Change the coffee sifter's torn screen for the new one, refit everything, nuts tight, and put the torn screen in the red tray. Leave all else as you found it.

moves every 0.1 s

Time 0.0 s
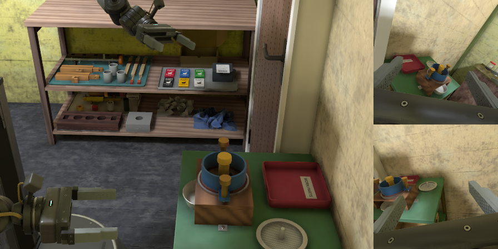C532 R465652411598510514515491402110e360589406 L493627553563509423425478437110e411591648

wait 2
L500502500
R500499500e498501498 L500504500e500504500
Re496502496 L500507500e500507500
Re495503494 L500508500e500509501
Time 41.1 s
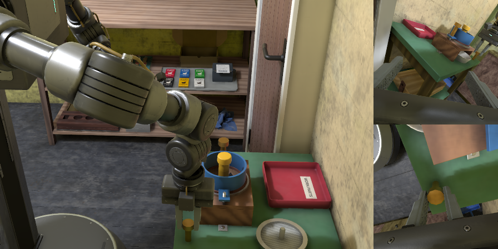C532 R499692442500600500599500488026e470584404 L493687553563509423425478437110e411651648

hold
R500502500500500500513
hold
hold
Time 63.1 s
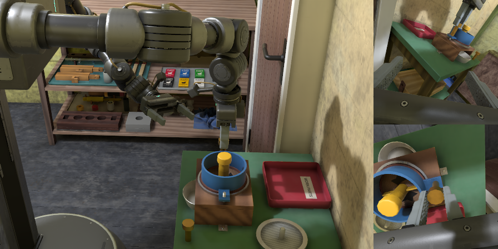C532 R523671496500600500506500600026e488580452 L493687553563509423425478437110e411651648

R499499500500464500500
R500499500500449500500e501486504
R500499500500444500500
R500499500500440500500
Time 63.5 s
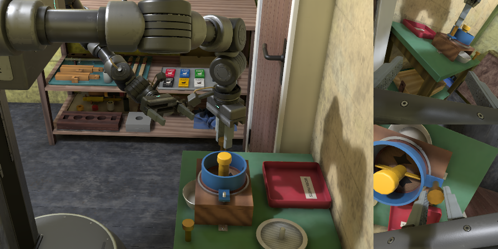C532 R523671497500600500453500588026e488577454 L493687553563509423425478437110e411651648

R500499500500439500500e500483506
R500499500500439500500
R500499500500440500500
R500499500500440500500
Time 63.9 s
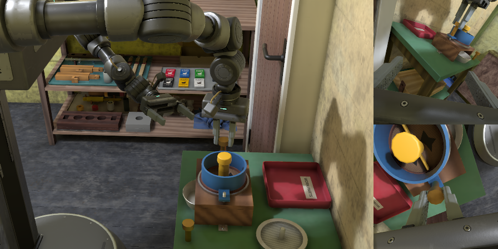C532 R523671497500600500402500520026e488571456 L493687553563509423425478437110e411651648

R500499500500440500500
R500498499500440500500e500495501
R500498499500440500500
R500498499500439500500e500501499
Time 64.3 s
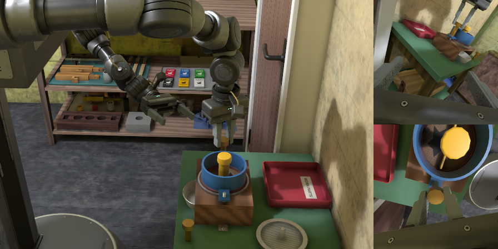C532 R523671497500600500416500445026e488568457 L494687553563509423425478437110e411650648

R501498500500439500500e500501499
R501498500500440500500
R501498500500440500500e500499500
R501498500500439500500e500499500
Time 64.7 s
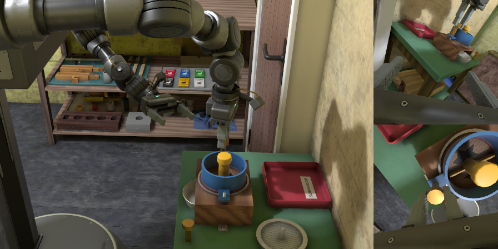C532 R523671497500600500479500402026e488568457 L493687553563509423425478437110e411650648

R501498500500440500500e500500499
R501498500500439500500e500499500
R501498500500439500500e500499500
R501497500500440500500e500498500
